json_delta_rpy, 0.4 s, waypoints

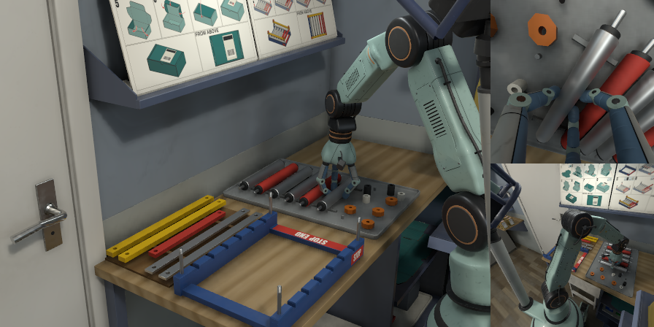R 346 -285 875, 3 0 -100, 99 -16 3, 29, tips 0 -29 147, 15 12 145, -16 12 145. Base. Camera -49 1118 1527, 40 -84 -37, -90 -43 -1

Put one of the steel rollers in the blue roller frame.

{"arm": {"position": {"x": 0.9, "y": 16.7, "z": 42.9}, "rotation": {"roll": 0.2, "pitch": 0.0, "yaw": 0.3}, "grip": 0.10, "thumb": {"thumb_x": 0.0, "thumb_y": 12.4, "thumb_z": -4.5}, "index": {"index_x": -1.5, "index_y": -8.6, "index_z": -2.0}, "middle": {"middle_x": 2.0, "middle_y": -9.0, "middle_z": -2.0}}, "base": {"forward": 0.4, "left": -0.3, "turn_left": 0.0}}
